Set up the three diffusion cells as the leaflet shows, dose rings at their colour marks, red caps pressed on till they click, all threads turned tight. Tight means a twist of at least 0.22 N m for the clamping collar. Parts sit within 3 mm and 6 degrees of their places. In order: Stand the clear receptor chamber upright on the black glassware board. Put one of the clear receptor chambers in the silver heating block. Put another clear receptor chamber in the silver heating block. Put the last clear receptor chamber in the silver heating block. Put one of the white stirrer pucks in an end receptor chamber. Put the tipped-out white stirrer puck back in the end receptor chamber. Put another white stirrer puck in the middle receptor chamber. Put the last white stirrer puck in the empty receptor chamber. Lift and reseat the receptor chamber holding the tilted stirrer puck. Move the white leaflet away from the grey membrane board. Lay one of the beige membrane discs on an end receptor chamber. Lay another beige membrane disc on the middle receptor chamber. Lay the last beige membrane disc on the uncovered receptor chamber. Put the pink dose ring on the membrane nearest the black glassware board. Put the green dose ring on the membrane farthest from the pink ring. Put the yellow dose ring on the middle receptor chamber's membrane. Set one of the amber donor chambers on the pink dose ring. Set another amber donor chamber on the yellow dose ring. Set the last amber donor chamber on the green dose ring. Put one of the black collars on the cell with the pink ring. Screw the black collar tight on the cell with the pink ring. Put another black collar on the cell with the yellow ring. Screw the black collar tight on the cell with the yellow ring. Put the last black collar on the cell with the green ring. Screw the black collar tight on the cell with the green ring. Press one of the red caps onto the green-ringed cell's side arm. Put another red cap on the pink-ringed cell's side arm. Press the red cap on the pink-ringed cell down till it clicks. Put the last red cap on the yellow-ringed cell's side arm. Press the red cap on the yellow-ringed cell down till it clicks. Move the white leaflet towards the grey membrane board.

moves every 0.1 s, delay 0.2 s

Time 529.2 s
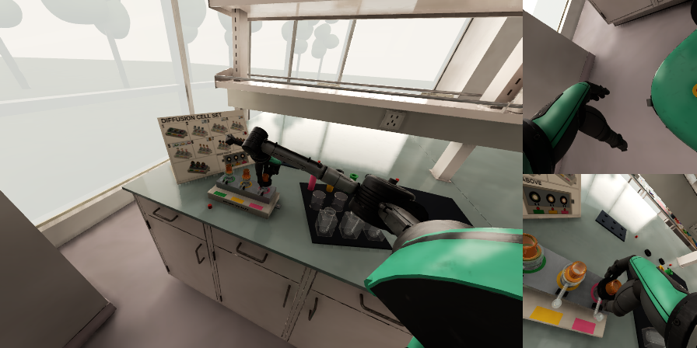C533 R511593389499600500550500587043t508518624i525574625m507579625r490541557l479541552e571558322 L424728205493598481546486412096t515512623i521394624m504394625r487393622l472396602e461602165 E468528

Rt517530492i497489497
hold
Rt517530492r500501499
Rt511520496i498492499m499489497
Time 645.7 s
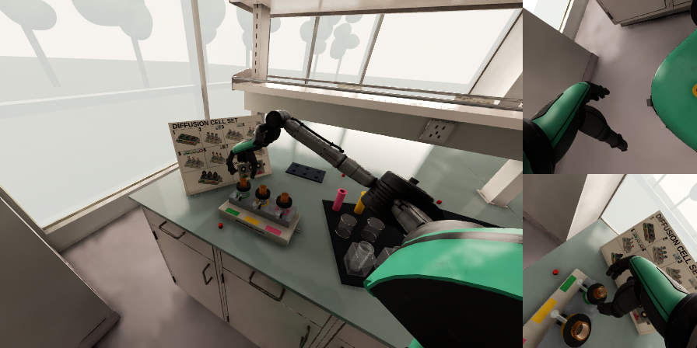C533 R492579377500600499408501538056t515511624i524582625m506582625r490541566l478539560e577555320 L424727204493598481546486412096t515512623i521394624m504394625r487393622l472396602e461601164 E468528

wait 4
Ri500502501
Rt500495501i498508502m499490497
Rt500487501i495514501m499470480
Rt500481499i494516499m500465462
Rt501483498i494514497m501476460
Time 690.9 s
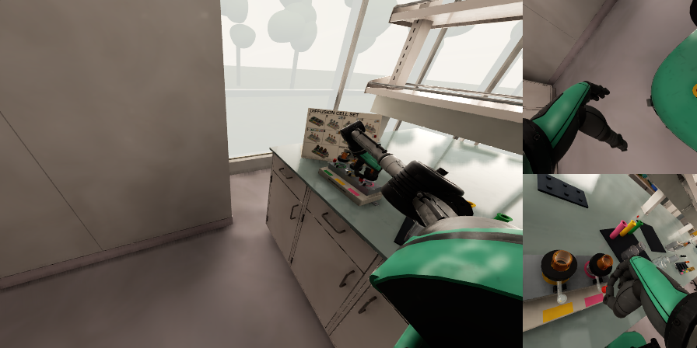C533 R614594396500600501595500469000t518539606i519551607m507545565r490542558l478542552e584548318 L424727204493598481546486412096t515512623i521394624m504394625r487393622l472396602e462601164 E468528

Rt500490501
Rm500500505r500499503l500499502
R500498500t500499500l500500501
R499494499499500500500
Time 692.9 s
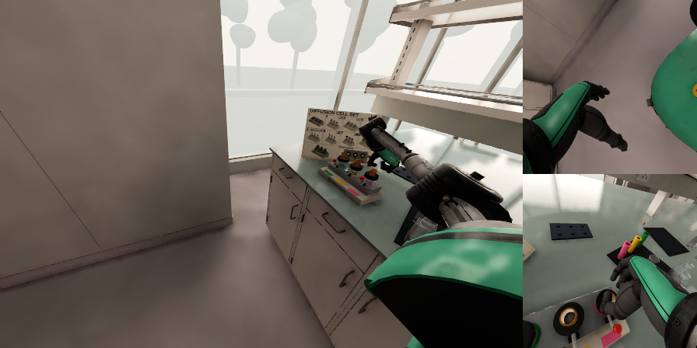C533 R632585404511594532594500467012t518528606i517567608m506543575r490540566l479539560e594546313 L424727204493598481546486412096t515512623i521394624m504394625r487393622l472396602e462601164 E468528

B493491484
B486483469
B481477459
B480476457
B483479463
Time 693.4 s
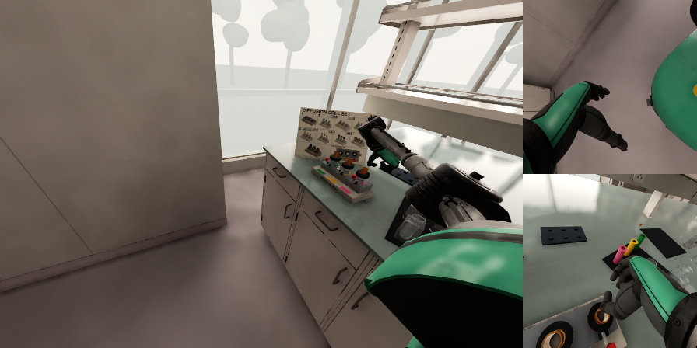C533 R632584404512594531594499467012t518528606i517567608m506543575r490540566l479539560e598546311 L425727204493598481546486412096t515512623i521394624m504394625r487393622l472396602e464601164 E468528

B489487477
B495493488
B495490486
B491480476
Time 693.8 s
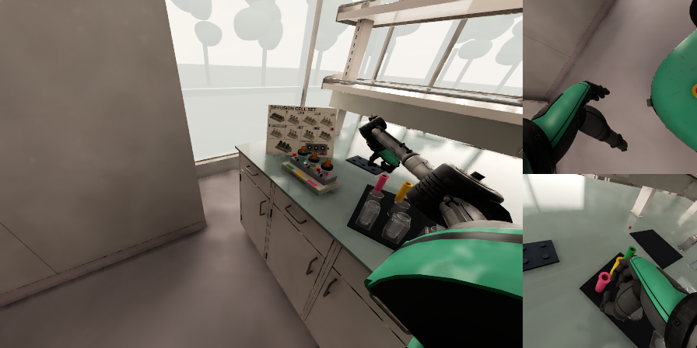C533 R632585404510594532594501467012t518528606i517567608m506543575r490540566l479539560e593546313 L423726204492598481546486412096t515512623i521394624m504394625r487393622l472396602e460601164 E468528

B487473468
B486471466
B488476471
B493485483
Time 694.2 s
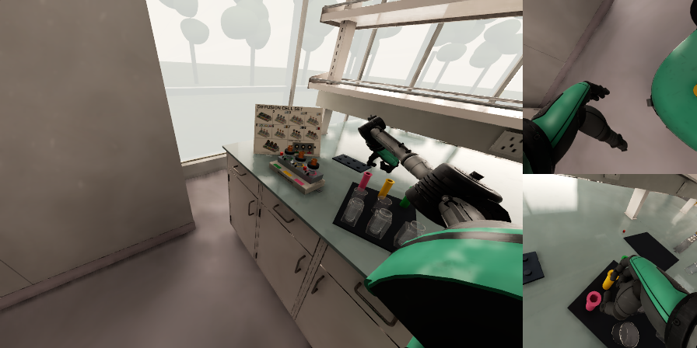C533 R632584404512594531594500467012t518528606i517567608m506543575r490540566l479539560e595546313 L425727204493598481546486412096t515512623i521394624m504394625r487393622l472396602e463601164 E468528

B497493491
R493496500 B497489490
B495479482
B493470476
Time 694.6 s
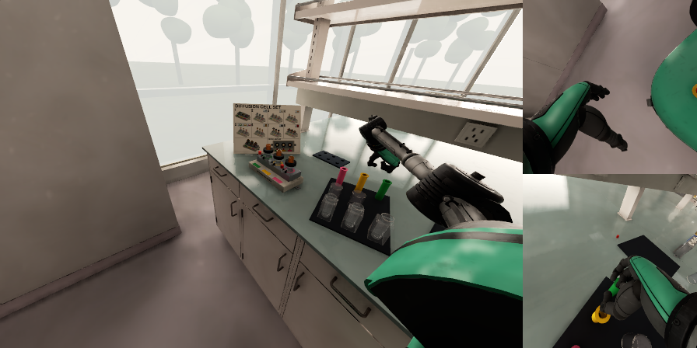C533 R632585404511594531594500467012t518528606i517567608m506543575r490540566l479539560e593546313 L424727204492598481546486412096t515512623i521394624m504394625r487393622l472396602e461601164 E468528

B492469474
B494474479
B497485488
B499491494
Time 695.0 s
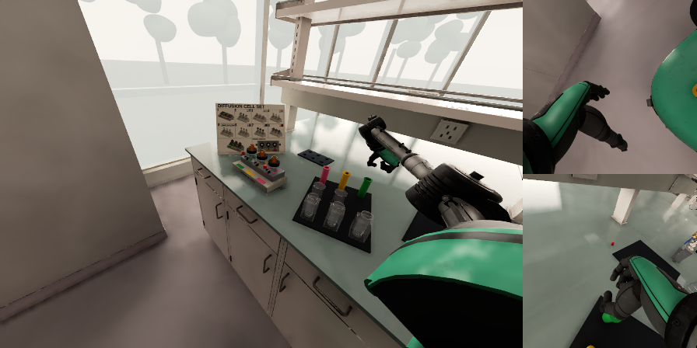C533 R632586404511594531594500466012t518528606i517567608m506543575r490540566l479539560e594546312 L423726204492598480546486412096t515512623i521394624m504394625r487393622l472396602e461601164 E468528

B499486492
B499475487
B498468484
B498467484
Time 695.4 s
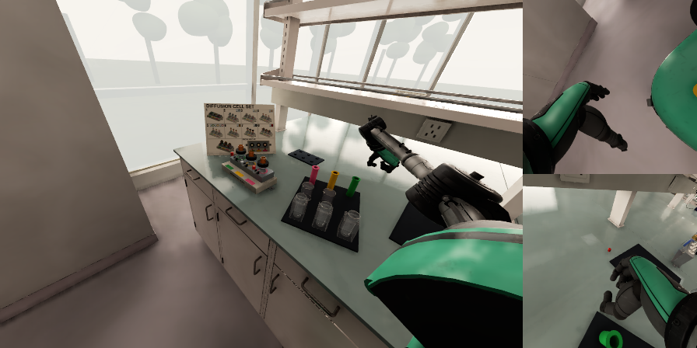C533 R632583405512594532594499467012t518528606i517567608m506543575r490540566l479539560e598546314 L426728205494598481546486412096t515512623i521394624m504394625r487393622l472396602e465601166 E468528

B498474488
B499487494
hold
hold
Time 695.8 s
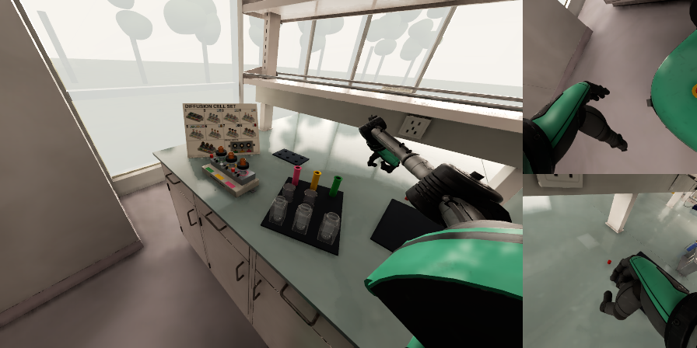C533 R632586404511594531594500466012t518528606i517567608m506543575r490540566l479539560e592546312 L423726204492598480546486412096t515512623i521394624m504394625r487393622l472396602e460601163 E468528

hold
hold
hold
hold
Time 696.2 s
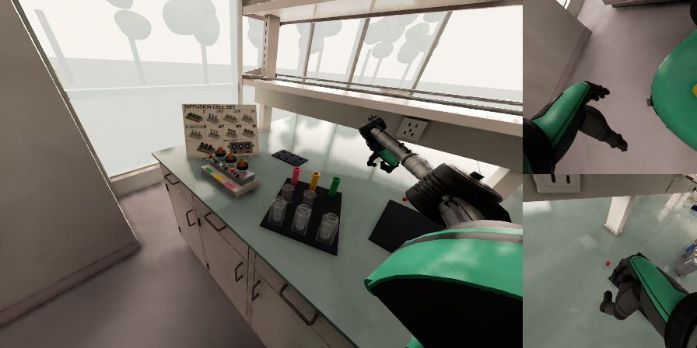C533 R632584405511594532594500467012t518528606i517567608m506543575r490540566l479539560e594546313 L425727204493598481546486412096t515512623i521394624m504394625r487393622l472396602e462601164 E468528

hold
hold
hold
hold
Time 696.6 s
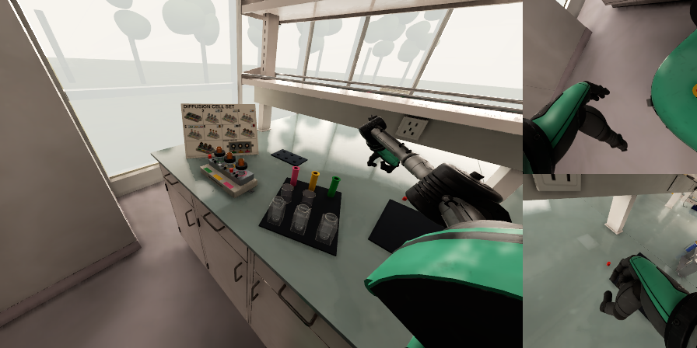C533 R632585404511594531594500467012t518528606i517567608m506543575r490540566l479539560e594546313 L424727204493598481546486412096t515512623i521394624m504394625r487393622l472396602e462601164 E468528

R511502501504499499500i500501500
R522505502507498498500
R534515502509497497500
R542526501509497497500
